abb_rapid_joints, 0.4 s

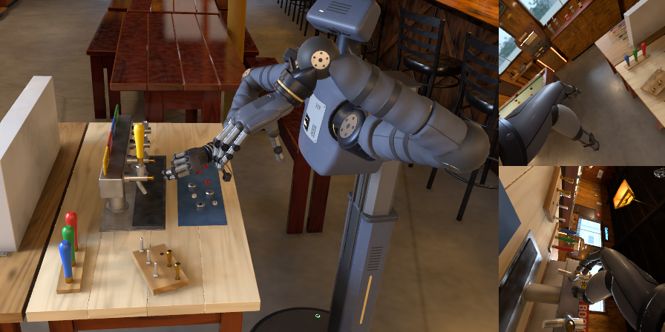R joints 41 65 -89 118 -66 -39 59, 513 -207 147, 93 -14 -33, 23 94 26, 31, tips 16 24 124, 24 70 126, 6 70 125, -10 40 66, -21 40 59. L joints 27 111 6 107 109 -80 18, 403 440 528, 0 0 -100, -100 0 0, 96, tips 15 12 123, 21 -106 124, 4 -106 125, -13 -107 122, -28 -104 102. Torso joints 769. Base. Camera 609 1285 969, -21 -86 -47, -98 20 6
T_ROB_R: MoveAbsJ [41.3,65.4,-89.1,117.8,-66.2,-39.3,59.2], vmax, fine, tool0;
T_ROB_R: g_MoveTo 31.2;
T_ROB_R: Set_thumb [15.5,23.8,124.2];
T_ROB_R: Set_index [24.0,70.3,125.8];
T_ROB_R: Set_middle [6.2,69.7,124.9];
T_ROB_R: Set_ring [-9.9,40.1,65.8];
T_ROB_R: Set_little [-21.2,39.5,59.4];
T_ROB_L: MoveAbsJ [27.4,110.9,5.9,106.9,108.7,-80.1,18.2], vmax, fine, tool0;
T_ROB_L: g_MoveTo 96.0;
T_ROB_L: Set_thumb [15.0,12.0,123.1];
T_ROB_L: Set_index [21.1,-105.6,124.2];
T_ROB_L: Set_middle [4.0,-106.2,125.3];
T_ROB_L: Set_ring [-12.6,-106.9,121.5];
T_ROB_L: Set_little [-28.1,-104.4,102.2];
Set_torso [769.0];
Set_base [0.0,0.0,0.0];

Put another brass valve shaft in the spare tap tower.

T_ROB_R: MoveAbsJ [49.1,54.2,-91.5,123.6,-28.0,-48.7,40.0], vmax, fine, tool0;
T_ROB_R: g_MoveTo 31.5;
T_ROB_R: Set_thumb [15.5,23.0,124.3];
T_ROB_R: Set_middle [6.4,70.4,125.3];
T_ROB_R: Set_ring [-9.9,40.0,65.8];
T_ROB_R: Set_little [-20.9,39.5,59.5];
T_ROB_L: MoveAbsJ [27.4,111.0,5.9,106.9,108.7,-80.1,18.2], vmax, fine, tool0;
